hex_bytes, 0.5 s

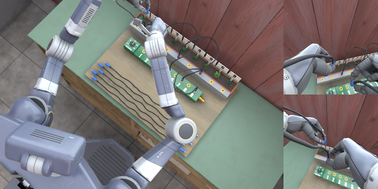R 24 1068 594, -45 82 36, 63 1 78, 0, tips 15 36 125, 16 58 126, 7 45 63, -10 43 56, -22 42 51. L 25 1064 683, 47 82 -34, -58 -1 -82, 1, tips 14 -36 124, 17 -58 126, 6 -45 63, -10 -43 56, -22 -42 51. Base. Camera 1363, 1 96 28, 100 -1 0

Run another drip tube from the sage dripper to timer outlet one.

4C3823CCB800800800FFF7F47798327E68748338008008008008008008098007F151A7D0C387F6822806FE67F88778327E3798835800800800800800800800800800800800800
